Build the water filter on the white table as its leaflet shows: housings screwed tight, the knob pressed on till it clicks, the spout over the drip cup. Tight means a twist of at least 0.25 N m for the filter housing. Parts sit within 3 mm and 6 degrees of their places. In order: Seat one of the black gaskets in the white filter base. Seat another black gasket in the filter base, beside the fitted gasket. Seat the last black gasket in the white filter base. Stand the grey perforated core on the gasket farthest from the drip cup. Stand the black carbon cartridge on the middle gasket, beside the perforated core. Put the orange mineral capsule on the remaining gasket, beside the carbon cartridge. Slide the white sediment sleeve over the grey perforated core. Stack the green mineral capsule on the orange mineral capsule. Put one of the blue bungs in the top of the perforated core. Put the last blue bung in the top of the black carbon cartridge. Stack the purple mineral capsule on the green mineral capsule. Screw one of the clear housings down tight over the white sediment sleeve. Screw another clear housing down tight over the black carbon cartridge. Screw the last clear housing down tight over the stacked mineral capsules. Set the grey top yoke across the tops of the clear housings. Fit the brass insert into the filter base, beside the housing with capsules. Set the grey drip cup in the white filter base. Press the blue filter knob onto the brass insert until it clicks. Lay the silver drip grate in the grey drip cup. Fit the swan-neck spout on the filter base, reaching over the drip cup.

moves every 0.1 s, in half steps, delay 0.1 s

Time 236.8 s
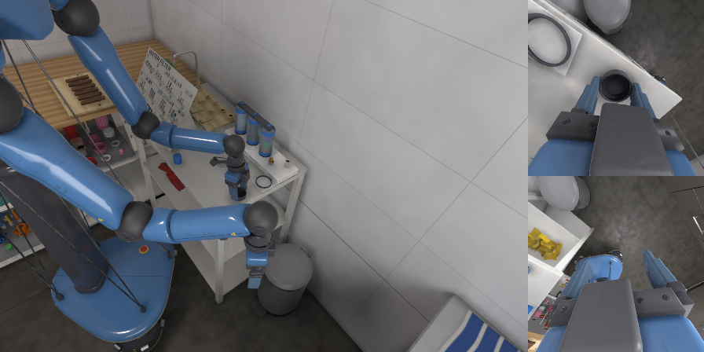C546 R511697349500600500503500400094e436663359 L499731443512599494452500412057e414673466

hold
L502490501
L505478504500496500500
L519474515500484500500
L534478528499470502500
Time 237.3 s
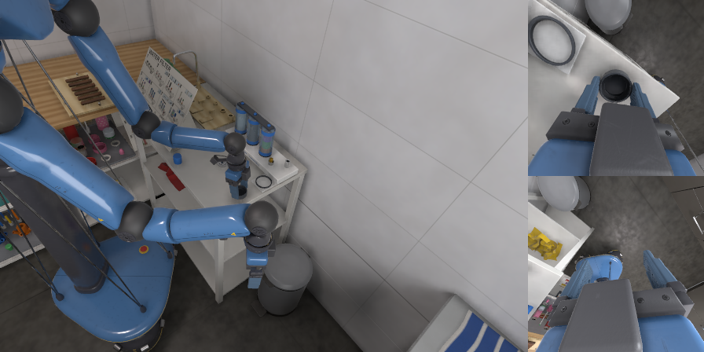C546 R511697349500600500503500400094e436663359 L500728444513599494455500411057e414673466

L547484538499452502500
L554486541500438500500
L557490544501434498500
L555492544501438498500
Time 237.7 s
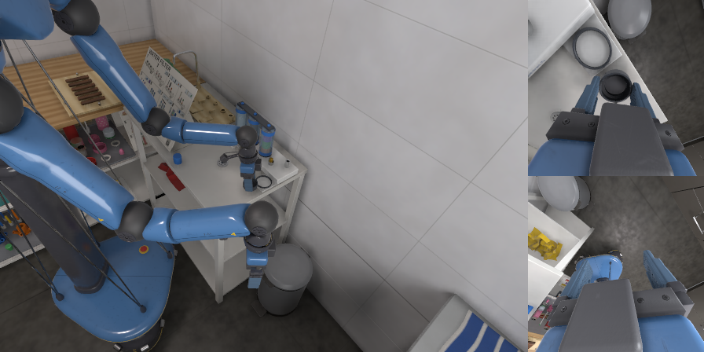C546 R511697349500600500503500400094e436663359 L511724452513599499493500400057e423669466

L550496540501450498500
L544500535500466500500
L531506525500482500500
L517510514
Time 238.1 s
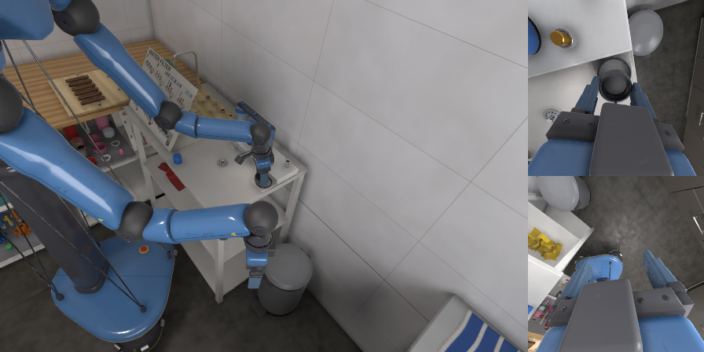C546 R511697349500600500503500400094e436663359 L521724461513599504527500404057e434662468

L508506506
hold
hold
hold
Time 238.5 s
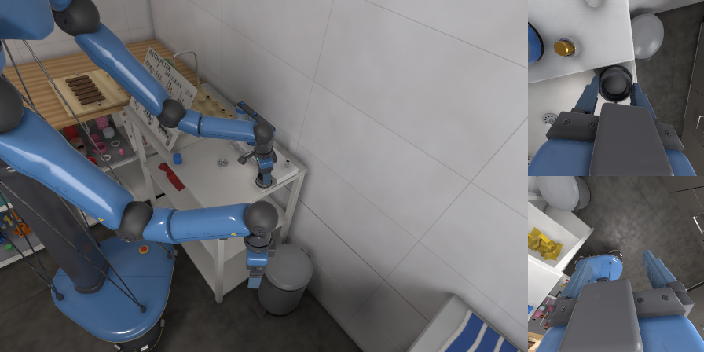C546 R511697349500600500503500400094e436663359 L523726462513599504528500404057e436660468

hold
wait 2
L500502500
L500506500
L500510500
